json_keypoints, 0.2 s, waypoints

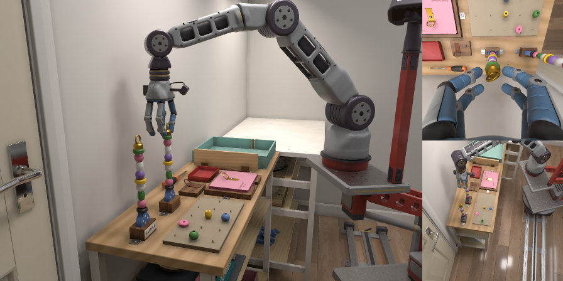R 951 126 1036, 0 0 -100, 39 92 0, 34, tips 18 -25 146, 18 25 146, -18 25 146, -18 -25 146. Base. Camera 899 1130 1243, -9 -97 -24, -100 10 -1
{"arm": {"points": [951.1, 125.4, 1155.8, 940.8, 101.0, 1035.7, 961.5, 150.5, 1035.9], "thumb": [18.2, -24.9, 146.4], "index": [18.4, 24.8, 146.1], "middle": [-18.4, 24.7, 146.4], "ring": [-18.4, -24.9, 146.5]}, "base": [0.0, 0.0, 0.000]}

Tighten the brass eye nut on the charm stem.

{"arm": {"points": [953.5, 133.7, 1156.0, 956.2, 107.5, 1035.9, 950.6, 160.7, 1036.1], "thumb": [18.1, -25.2, 146.1], "index": [18.4, 25.2, 146.0], "middle": [-18.4, 24.2, 146.2], "ring": [-18.4, -24.5, 146.5]}, "base": [0.1, 0.1, 0.000]}
